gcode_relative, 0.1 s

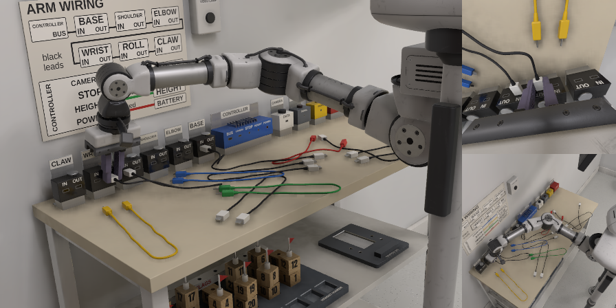R 787 366 52, 25 1 -97, 0 100 1, 17. Base. Camera -255 920 460, 72 -63 -31, -67 -74 -6

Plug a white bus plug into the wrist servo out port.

G91 G1 X0.0 Y0.0 Z0.0 A0.0 B0.0 C0.0 S31.9
